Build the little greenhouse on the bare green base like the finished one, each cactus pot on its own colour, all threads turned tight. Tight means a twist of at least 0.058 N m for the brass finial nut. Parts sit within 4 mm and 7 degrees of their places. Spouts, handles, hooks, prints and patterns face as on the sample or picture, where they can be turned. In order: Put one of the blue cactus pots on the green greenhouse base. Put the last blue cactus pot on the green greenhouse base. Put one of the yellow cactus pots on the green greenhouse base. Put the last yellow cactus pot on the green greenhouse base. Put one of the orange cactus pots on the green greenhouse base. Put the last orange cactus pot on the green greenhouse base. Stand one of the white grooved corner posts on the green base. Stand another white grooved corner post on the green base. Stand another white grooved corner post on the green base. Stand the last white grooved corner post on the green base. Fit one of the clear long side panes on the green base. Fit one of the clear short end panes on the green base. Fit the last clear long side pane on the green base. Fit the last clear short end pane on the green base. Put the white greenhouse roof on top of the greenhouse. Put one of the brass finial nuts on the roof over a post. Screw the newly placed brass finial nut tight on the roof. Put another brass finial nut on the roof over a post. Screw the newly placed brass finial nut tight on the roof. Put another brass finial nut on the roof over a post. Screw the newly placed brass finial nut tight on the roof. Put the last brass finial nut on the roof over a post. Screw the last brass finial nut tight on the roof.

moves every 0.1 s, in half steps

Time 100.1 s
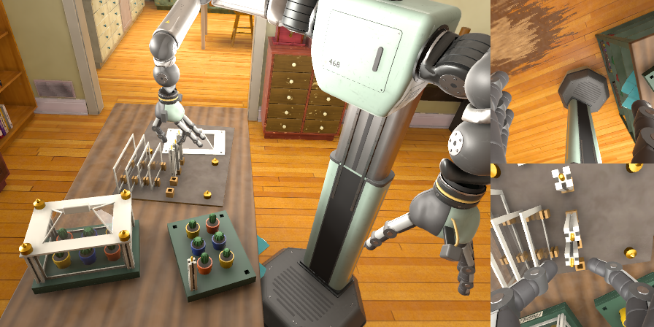C537 R452666491500600499599500486032t500475645i523601630m500524647r477603629e472562555 L584617342501600501409501541126t500576645i523426647m500426647r477426647e655531356

R501536492e491518482
R501540494e492518481
R502536499e492516483
R501528502m500499499
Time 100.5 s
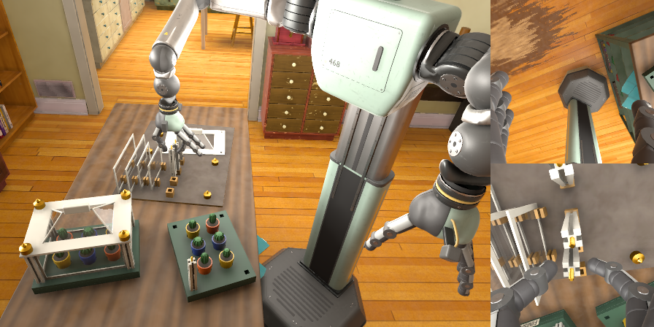C537 R452675490499600499599501486032t500475645i523601630m500524647r477603629e470565552 L584617341501600501409501541126t500576645i523426647m500426647r477426647e655531356

R503518500t500505499i500500499m500490497r500498501
R502510503t500501500i500501499m500498500r500501500
Rt500503499m500495499r500501500
Rt500511497i500500499m500486495r500498502
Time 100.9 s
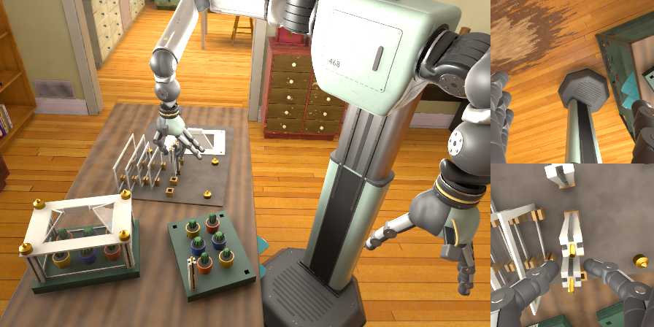C537 R452678490499600498599501486025t500477644i523599632m500519646r477602629e470567551 L584617341501600501409501541126t500576645i523426647m500426647r477426647e655531356

Rt500500501i500503497m500500501r500500501
Rt500502501m500501502
Rt500503499i500504496m500495499r500502498
Rt500520492i500501499m500471486r500497503
